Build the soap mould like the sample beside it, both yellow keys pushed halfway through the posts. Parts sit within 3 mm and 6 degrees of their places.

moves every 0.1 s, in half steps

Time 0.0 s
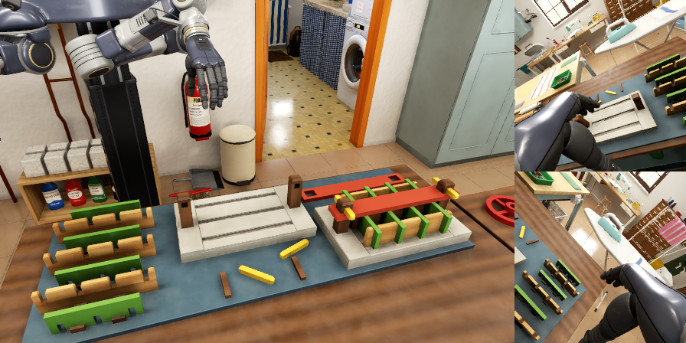C533 R390562378500600500552500415096t515488623i521606624m504606625r487607622l472604602e314556415 L465577447493599487452508587096t515512623i521394624m504394625r487393622l472396602e391562477

R501498503 L501498503
B501503498
B505511494
B509522488
B514533483
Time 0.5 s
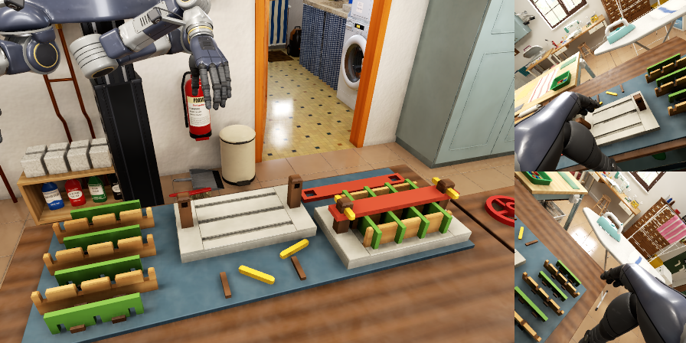C533 R392562379501600501550500413096t515488623i521606624m504606625r487607622l472604602e317555417 L469577446493599488454508589096t515512623i521394624m504394625r487393622l472396602e395561478

B518542478
B521549474
B523554471
B524557469
B525558468
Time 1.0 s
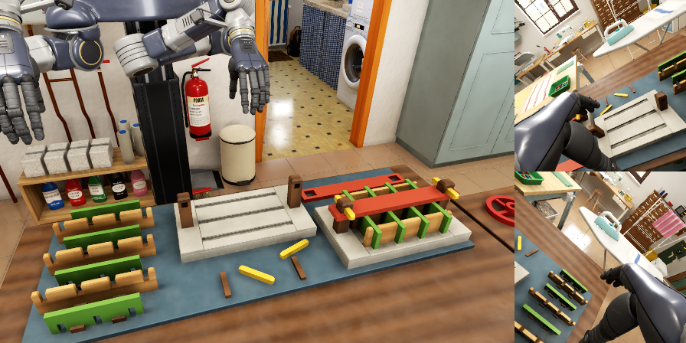C533 R409562382500600500540500408096t515488623i521606624m504606625r487607622l472604602e336555427 L492577441491599488464508593096t515512623i521394624m504394625r487393622l472396602e420561480

B525557468
L501500503 B524554470
B521549473
B518543477
B515534482
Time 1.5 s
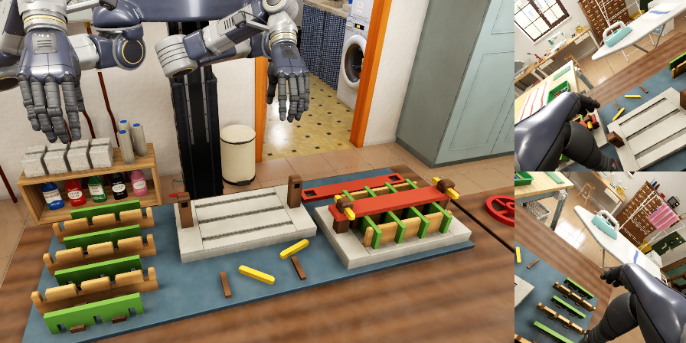C533 R424562383500600500530500405096t515488623i521606624m504606625r487607622l472604602e357556437 L513577433490599490474508596096t515512623i521394624m504394625r487393622l472396602e446562480

B510524487
B505514492
hold
hold
hold
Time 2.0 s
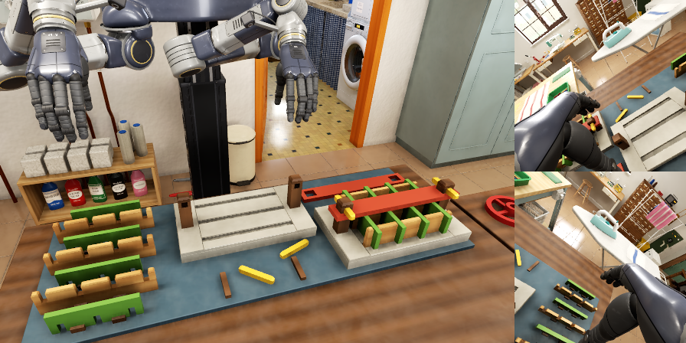C533 R426562384500600500528500404096t515488623i521606624m504606625r487607622l472604602e362556439 L515577432490599490476508597096t515512623i521394624m504394625r487393622l472396602e452562480

hold
hold
hold
hold
hold
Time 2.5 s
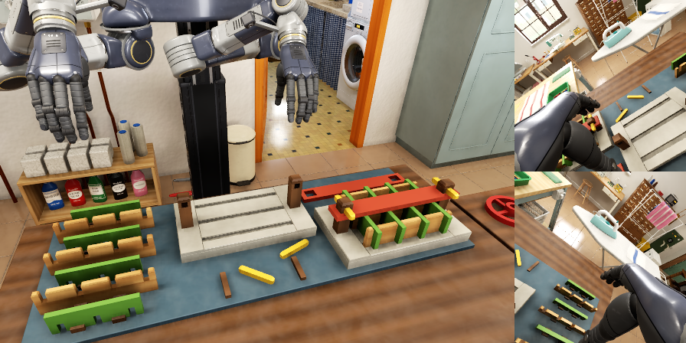C533 R426562384500600500528500404096t515488623i521606624m504606625r487607622l472604602e362556439 L516577432490599490476508597096t515512623i521394624m504394625r487393622l472396602e452562480

hold
hold
hold
L506496502498498501500
L511488499495494503500e507506490
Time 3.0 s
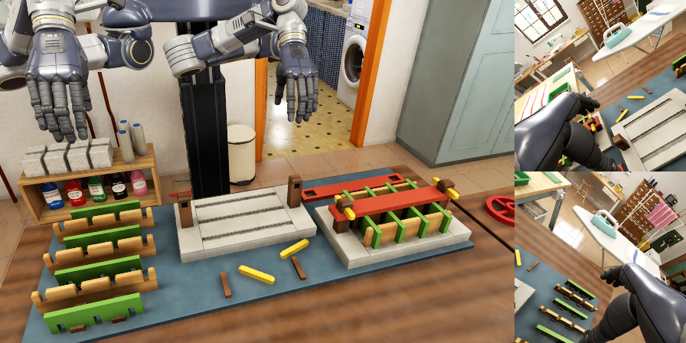C533 R426562384500600500528500404096t515488623i521606624m504606625r487607622l472604602e362556439 L516577431489599488475509596096t515512623i521394624m504394625r487393622l472396602e452561479

L514478496491490504500e513514483
L519470491486486504500e519516478
L526462491481480507500e524520474
L528452489479478509500e533528466
L530446490476478510500e543534458
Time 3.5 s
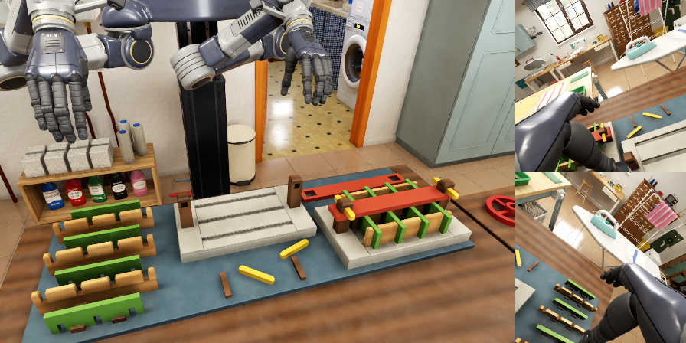C533 R426562384500600500528500404096t515488623i521606624m504606625r487607622l472604602e362556439 L522566427487595471458521588096t515512623i521394624m504394625r487393622l472396602e458566473

L530440490474476509500e549536458
L527436491473476509500e555538460
L523436494470480510500e566542459
L518438497471484508500e576544459
L514442494472488502500e583540465
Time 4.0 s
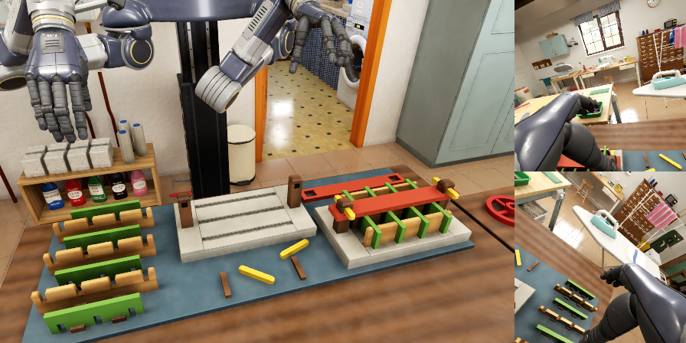C533 R426562384500600500528500404096t515488623i521606624m504606625r487607622l472604602e362556439 L528548424489583445441539570096t515512623i521394624m504394625r487393622l472396602e475577461

L513446489477496491500e590538468
L516450486484504477500e598528472
L521456483491512466500e603520475
L524462482496516457500e605518482
L524472480499518452500e606518493
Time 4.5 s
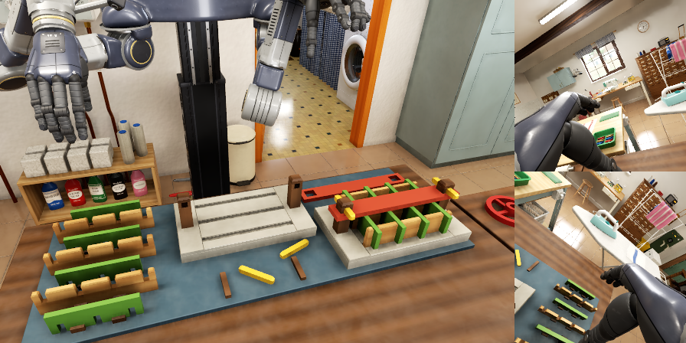C533 R426562384500600500528500404096t515488623i521606624m504606625r487607622l472604602e362556439 L534536418508577437462561570096t515512623i521394624m504394625r487393622l472396602e503584454

L524482480504518451500e610518502
L524492482508516457500e609514511
L521500483510514465500e611512519
L518506482509512476500e611510528
L516518480511508484500e606508537
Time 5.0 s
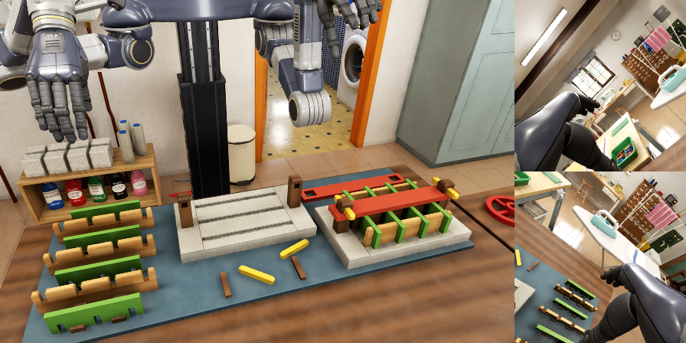C533 R426562384500600500528500404096t515488623i521606624m504606625r487607622l472604602e362556439 L540536412526577442493562578096t515512623i521394624m504394625r487393622l472396602e533587457

L518530480513506489500e603506546
L521546483518504495500e595504552
L526560489522502502500e586502556
L531570494525500507500e580502562
L535574502526498510500e571500564
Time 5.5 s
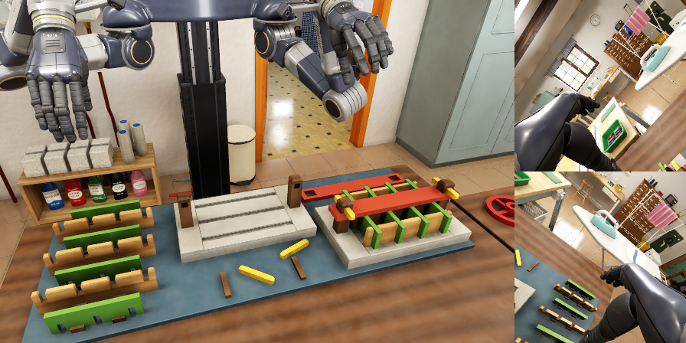C533 R426562384500600500528500404096t515488623i521606624m504606625r487607622l472604602e362556439 L547552408526587459495544590096t515512623i521394624m504394625r487393622l472396602e559587472

L539580509526496512500e560500565
L540580513525494513500e555502568
L538578519525492515500e548498566
L537574525524490517500e541498562
L535570529522490519500e532498557
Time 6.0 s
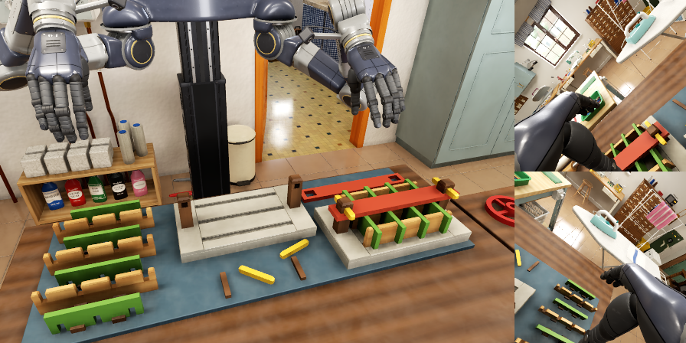C533 R426562384500600500528500404096t515488623i521606624m504606625r487607622l472604602e362556439 L557575414514597483483519597096t515512623i521394624m504394625r487393622l472396602e574587490

L532562528520490518500e525498551
L527554529518490516500e519500543
L521544527515490513500e515500535
L517534521511492512500e513494529
L512524518508494509500e510496524
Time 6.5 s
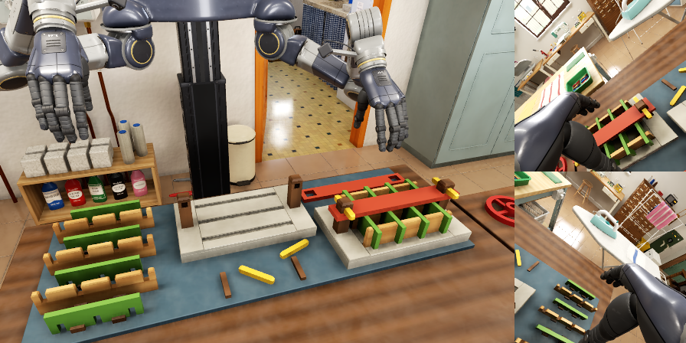C533 R426562384500600500528500404096t515488623i521606624m504606625r487607622l472604602e362556439 L563588421502600498473502596096t515512623i521394624m504394625r487393622l472396602e579587502

L507516512505496505500e504498514
L502508507
L501502504
L499498502500500500500
L499498502
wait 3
L499498504
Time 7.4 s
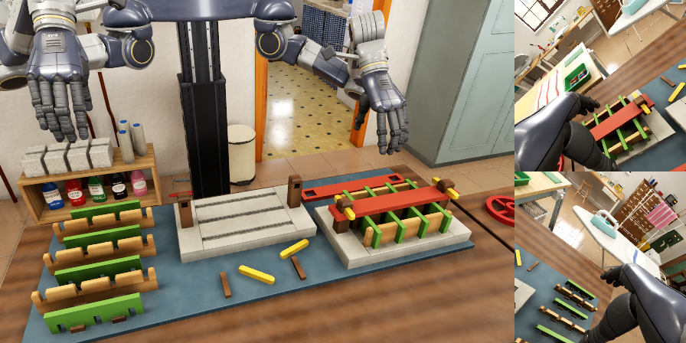C533 R426562384500600500528500404096t515488623i521606624m504606625r487607622l472604602e362556439 L564590422500600500472500596096t515512623i521394624m504394625r487393622l472396602e580587505

hold
L499498504
hold
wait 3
Ri501500500m501500500r500484501l500495502
Ri502500500r500456492l502471507
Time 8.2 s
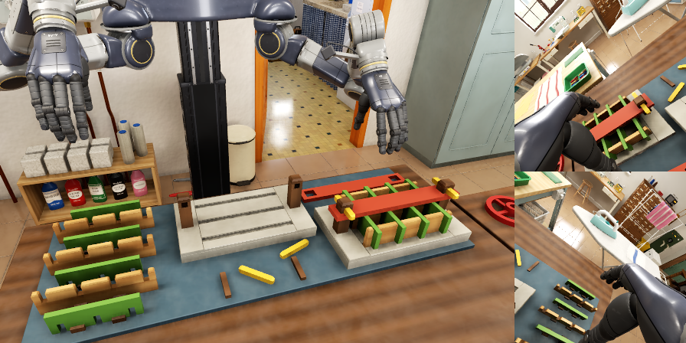C533 R426562384500600500528500404096t515488623i522605624m504606625r487595623l472600604e362556439 L564590422500600500472500596096t515512623i521394624m504394625r487393622l472396602e580587505

Ri502500500m502500500r502439465l506443491
Rr503455448l507443463
Rl504470455
Rl500494469
Rl500500491
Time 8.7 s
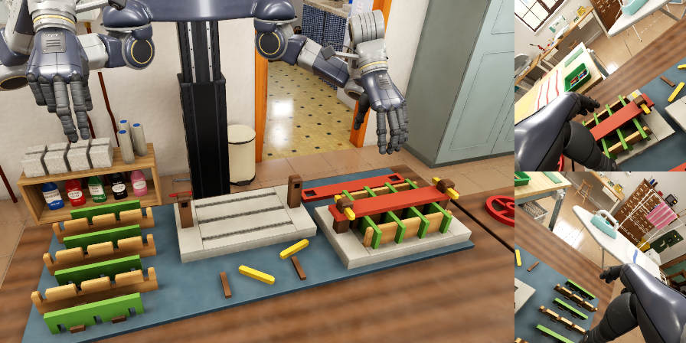C533 R426562384500600500528500404096t515488623i523606624m506606625r490540570l478539562e362556439 L564590422500600500472500596096t515512623i521394624m504394625r487393622l472396602e580587505

Rt500502501i500496501m500498500r500501496l501500496 Lt500498501i500502501m500502500r500503500l500502501
R498500493501500496500t500511501i500486501m500489500 L501498513496500501500t500490501i500510501m500511500r500511500l500508504
R497502482503500490500t500511501i500486501m500488500 L505500526489500501500t500489501i500511501m500512500r500512500l500508504
R494516469505500483500t500513500i501489500m500488500r500500499 L508514544479502500500t500487500i500512500m500512500r500512500
R494536457507500477500t500512500i501489500m500488500 L512530560470502502500t500488500i500511500m500512500r500512500l501506503
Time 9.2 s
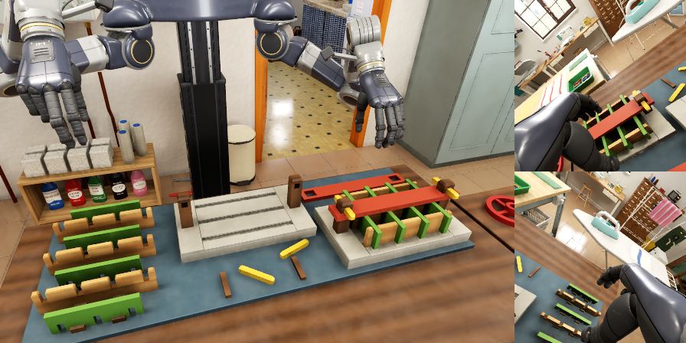C533 R426565378510599504528501404073t515502624i524589626m506592625r490540566l479539560e362559438 L565592429499599488473511596074t515497624i521409626m504408625r488408622l472404607e578594512

R492554448508500473500t500513500i500489500m500488500 L514542568468502503500t500489500i500511500m500512500r500511500l501512503
R491564443508500473500t500514500i500489500m500488500 L513548570468504503500t500491500i500504500m500503500r500506500l500509502e409612607
R491572445507500475500t500512500i500488500m500488500 L511550570468504501500t500498500m500501500r500501500l500503501e379608594
R493576452505500474500t500510500i500488500m500488500 L510548567468502501500t500495500i500503500m500502500r500501500l500501500e354600568
R493580459504500478500t500509500i500494500m500488500 L510542553472502502500t501484498i500510499m500506499l500502500e357580526
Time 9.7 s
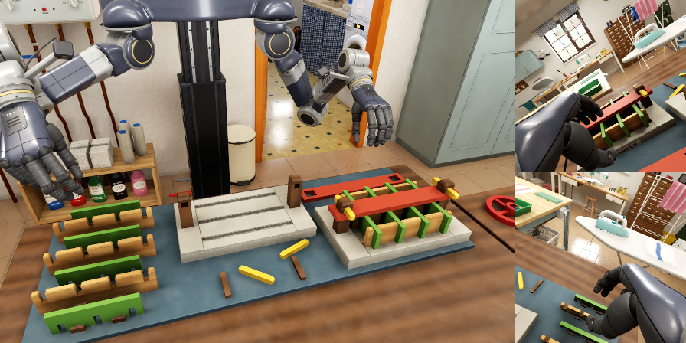C533 R425584364534593511529501404035t515521624i524569626m506572625r490540566l479539560e364577439 L569605446497591458474540588054t515486624i521418626m504417625r488416622l473415609e550624538

R493582465505502483500t500508500i500494500m500495500 L508534538481502501500t500499500i500501500m500501500e382554489
R496584470504502485500t500503500m500495500 L505522520492500500500t499505500i500498500m500500501r500501500e432526483
R497586474502500486500t500503500 Lm500499500
R499586481501500490500t500503499i499497499m500496499r500500499l500501499e513544512 Lt500504500
R499586487502500492500t500502500i500500499m500499500r499500500
